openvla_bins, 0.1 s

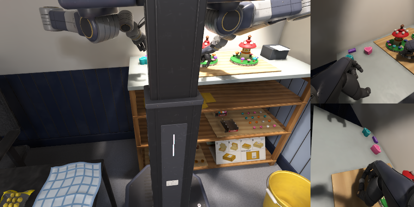R 277 -217 1056, 3 83 56, -77 -33 54, 3, tips 18 33 106, 18 60 108, 6 44 65, -10 41 58, -22 41 53. L -19 -268 947, 46 74 50, 0 56 -83, 32, tips 15 -14 125, 15 -80 126, 7 -43 74, -10 -40 66, -22 -39 60. Base. Camera 1303, -3 -83 -55

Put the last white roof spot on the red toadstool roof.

128 116 123 128 128 128 0 128 128 128 128 128 128 128 128 128 128 128 128 128 128 128 128 128 128 128 128 128 86 128 128 128 128 128 128 128 128 128 128 128 128 128 128 128 128 128 128
